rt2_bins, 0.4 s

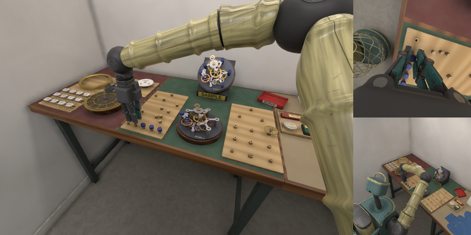R 619 281 54, 0 -1 -100, 98 -20 1, 16. Base. Camera 136 15 452, 78 14 -61, 17 -99 0

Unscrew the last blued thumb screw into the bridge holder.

0 128 128 125 128 129 128 232 128 128 128
